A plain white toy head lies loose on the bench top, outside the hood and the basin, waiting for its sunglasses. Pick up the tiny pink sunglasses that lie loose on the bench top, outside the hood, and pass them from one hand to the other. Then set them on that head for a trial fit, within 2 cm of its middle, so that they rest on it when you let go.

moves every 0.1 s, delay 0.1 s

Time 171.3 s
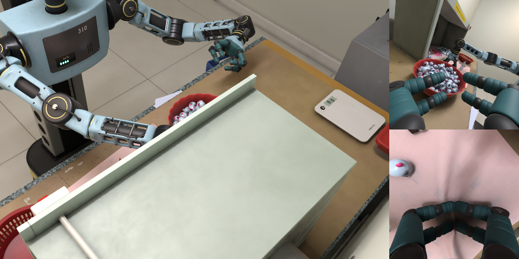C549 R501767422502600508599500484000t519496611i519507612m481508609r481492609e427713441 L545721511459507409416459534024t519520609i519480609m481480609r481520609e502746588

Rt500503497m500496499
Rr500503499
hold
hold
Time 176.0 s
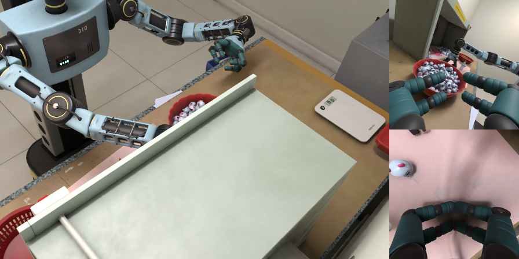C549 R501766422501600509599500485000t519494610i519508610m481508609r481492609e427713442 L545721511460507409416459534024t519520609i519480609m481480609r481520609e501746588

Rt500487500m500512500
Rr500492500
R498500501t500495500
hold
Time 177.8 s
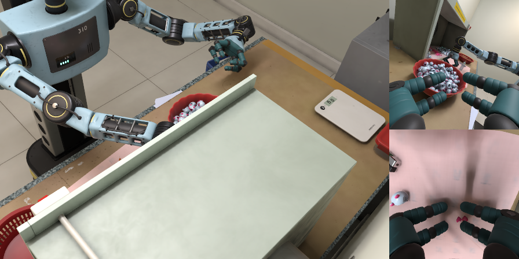C549 R501763422501600509569506428017t519483609i519517609m481517609r481483609e427712442 L545721511459507409416459534024t519520609i519480609m481480609r481520609e501746588

R498499500501576506500t500501499
R498499500500574506500t500500501i500500501m500500501r500501501
R500499496499560503500
R502499492497544500500
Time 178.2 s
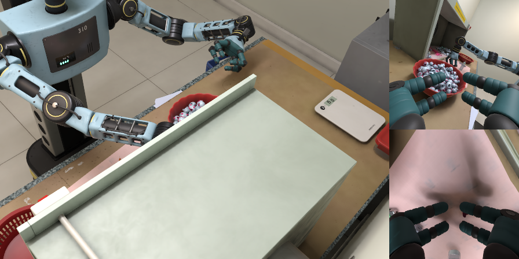C549 R501763422501600509495509400016t519484609i519516609m481516609r481484609e427711442 L545721511459507409416459534024t519520609i519480609m481480609r481520609e501746588

R503500488495531498500
R503500486494525497500
R503501485494522496500
R502501485493522496500
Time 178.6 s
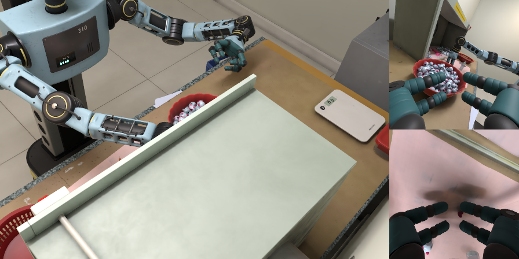C549 R502763418505600503460505409016t519484610i519516609m481516609r481484609e427712442 L545721511459507409416459534024t519520609i519480609m481480609r481520609e501746588

R502503487493521496500
R501505488493520496500
R500504492495515497500
hold
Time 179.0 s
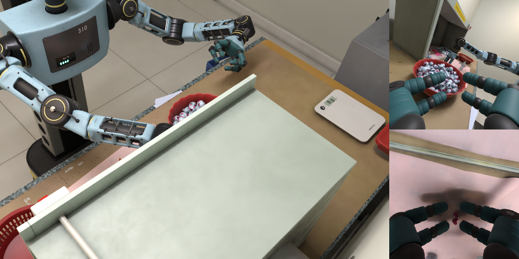C549 R504764414509599494440501420016t519484610i519516609m481516609r481484609e426713440 L545721511459507409416459534024t519520609i519480609m481480609r481520609e501746588

hold
hold
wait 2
R498501501500501500500
R498502501500503500500
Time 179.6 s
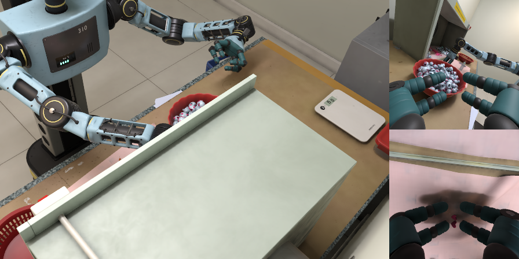C549 R504765413509599492436500423016t519484610i519516609m481516609r481484609e425714440 L545721511459507409416459534024t519520609i519480609m481480609r481520609e501746588

R499504501500504500500
R499504500500504500500
hold
R498501500
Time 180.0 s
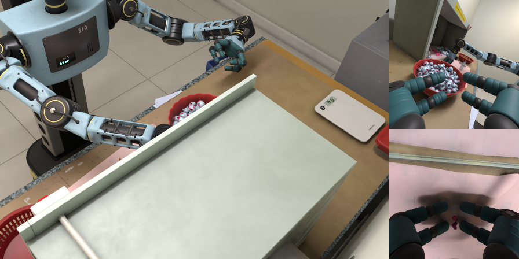C549 R504766413509599492434500425016t519484610i519516609m481516609r481484609e426714440 L545721511459507409416459534024t519520609i519480609m481480609r481520609e501746588

hold
hold
Rt500502500i500499500m500499500r500501500
Rt500505500i500495500m500495500r500505500
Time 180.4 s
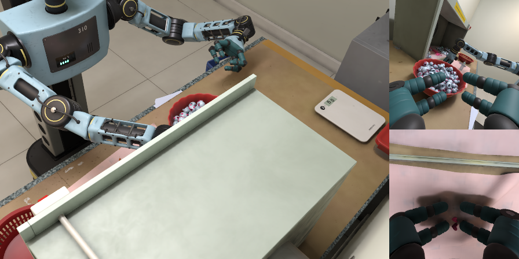C549 R504766413509599492433500426016t519484610i519516609m481516609r481484609e426714441 L545721511459507409416459534024t519520609i519480609m481480609r481520609e501746588

Rt500505500r500505500
Rt500505500i500495500m500495500r500505500
Rt500505500i500495500m500495500r500505500
Rt500505500i500495500m500495500r500505500
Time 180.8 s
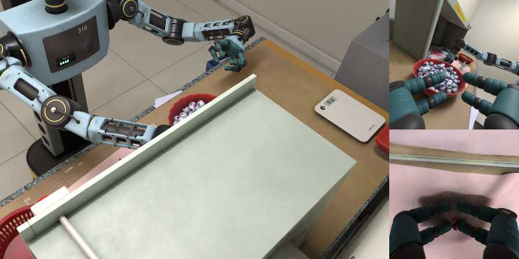C549 R504766413509599492433500426006t519489610i519512609m481512609r481489609e426714441 L545721511459507409416459534024t519520609i519480609m481480609r481520609e501746588

Rt500505500i500495500m500495500r500505500
Rt500505500i500495500m500495500r500505500
Rt500506500i500495500m500499500r500501500
Rt500506499i500494499m500500499r500500499
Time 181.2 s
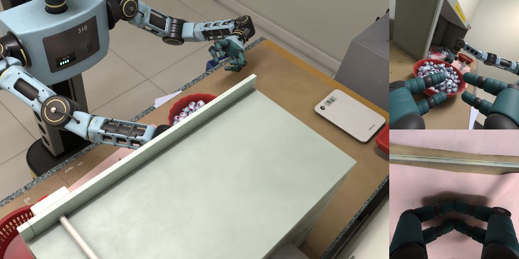C549 R504766413509599492433500426000t519494610i519507610m481508610r481493610e426714441 L545721511459507409416459534024t519520609i519480609m481480609r481520609e501746588

Ri500493498
Rt500503497i500496496m500496498r500504498
hold
hold
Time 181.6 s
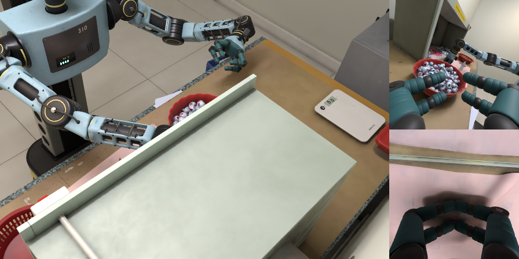C549 R504766413509599492433500426000t519496612i519507612m481507609r481493610e426714441 L545721511459507409416459534024t519520609i519480609m481480609r481520609e501746588

Rt500503497
R498498501i500495497
R498495501
R498491501
